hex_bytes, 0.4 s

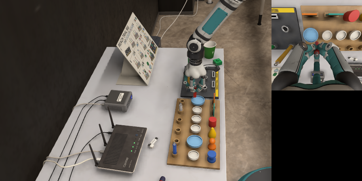R 193 957 1230, 0 100 -1, -91 -1 -41, 10, tips 0 -13 145, 12 -4 145, 8 11 145, -8 11 146, -13 -4 145. Base. Camera 1087, -6 61 79, 99 10 0

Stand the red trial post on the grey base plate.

56E463819800800800FFF8008507BB7998267A67C07A77A78417A779A86781B7A6800800800
